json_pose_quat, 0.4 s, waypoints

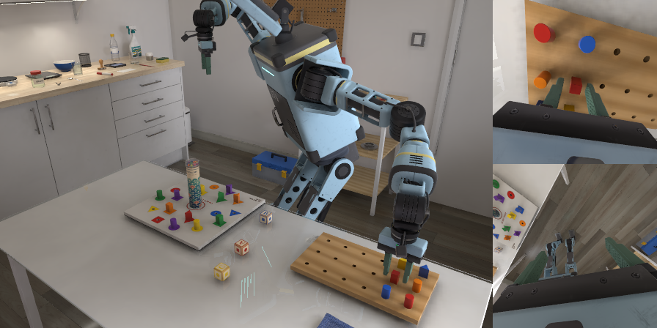R 361 -237 425, 0 0 -100, 0 -100 0, 110. L 20 778 44, 1 -1 -100, 63 -78 2, 42. Base. Camera 615 1527 778, -21 -88 -42, -97 24 -1
{"right": {"position": [0.361, -0.237, 0.425], "rotation": [0.001, -1.000, 0.000, -0.001], "gripper": 0.110}, "left": {"position": [0.020, 0.778, 0.044], "rotation": [0.007, 0.943, 0.332, 0.006], "gripper": 0.042}, "base": [0.000, 0.000, 0.000]}

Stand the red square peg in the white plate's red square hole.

{"left": {"position": [0.021, 0.778, 0.044], "gripper": 0.000}}
